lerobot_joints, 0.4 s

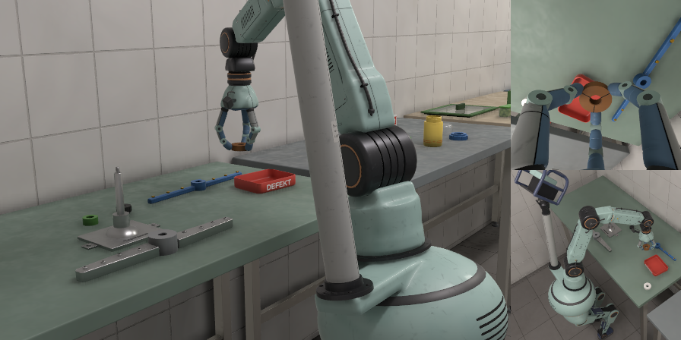R joints 19 11 97 5 62 -16, 434 -146 133, 1 1 -100, 100 -8 1, 42, tips 0 -29 147, 25 14 147, -26 15 147. Torso joints 190. Base. Camera -616 960 415, 65 -72 -22, -74 -67 -2
{"j1.pos": 19.2, "j2.pos": 10.6, "j3.pos": 97.0, "j4.pos": 4.6, "j5.pos": 61.9, "j6.pos": -16.3, "grip.pos": 30, "thumb_x.pos": 0.0, "thumb_y.pos": -28.8, "thumb_z.pos": 146.7, "index_x.pos": 24.7, "index_y.pos": 13.9, "index_z.pos": 146.6, "middle_x.pos": -26.5, "middle_y.pos": 15.2, "middle_z.pos": 146.5, "t1.pos": 189.9, "forward.pos": 0.0, "left.pos": 0.0, "turn_left.pos": 0.0}

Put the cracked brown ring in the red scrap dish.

{"j1.pos": 28.1, "j2.pos": 18.4, "j3.pos": 90.8, "j4.pos": 5.7, "j5.pos": 60.9, "j6.pos": -23.9, "grip.pos": 19, "thumb_x.pos": 0.0, "thumb_y.pos": -17.2, "thumb_z.pos": 142.8, "index_x.pos": 9.7, "index_y.pos": 5.8, "index_z.pos": 140.5, "middle_x.pos": -13.3, "middle_y.pos": 7.2, "middle_z.pos": 141.5, "t1.pos": 189.9, "forward.pos": 0.1, "left.pos": 0.0, "turn_left.pos": 0.0}
